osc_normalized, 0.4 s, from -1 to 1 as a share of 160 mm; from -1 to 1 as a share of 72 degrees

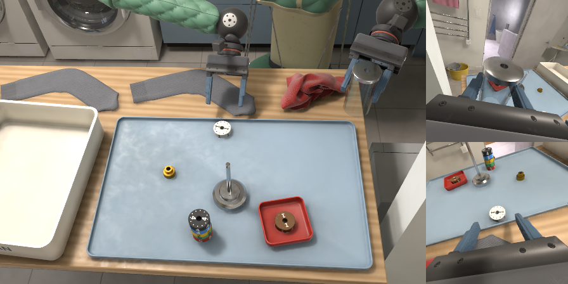R 702 17 62, 79 23 -57, 28 -96 0, 77. L 714 349 260, 96 -9 -26, -9 -100 0, 57. Camera 1428 386 1023, -50 -29 -82, -42 90 -6

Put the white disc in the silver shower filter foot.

[0.261, 0.070, -0.195, -0.001, 0.003, -0.073, -0.40, 0.004, 0.002, -0.004, 0.000, 0.000, 0.000, 0.14]
